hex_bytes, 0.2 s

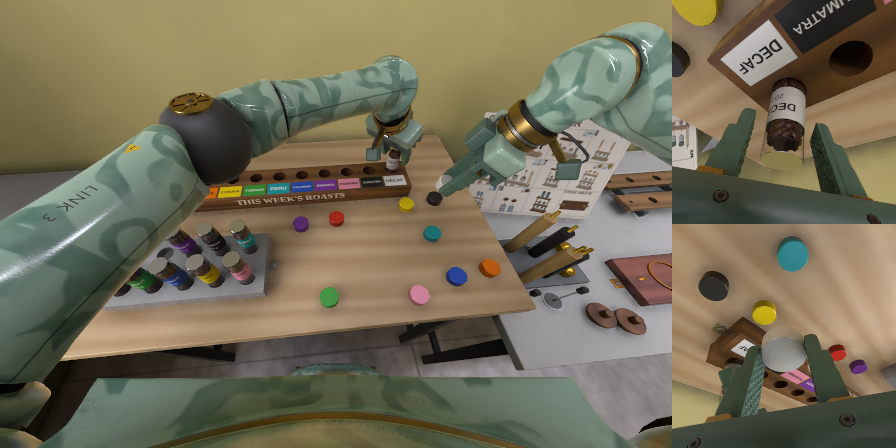R 215 307 304, -34 93 16, -42 0 -91, 36. L 148 366 456, 29 90 31, -72 0 70, 49. Base. Head 0 56. Camera 451, 0 83 56, 100 0 0

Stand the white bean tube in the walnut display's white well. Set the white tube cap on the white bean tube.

800800800800800800C058018068018008008008D5800800800800800
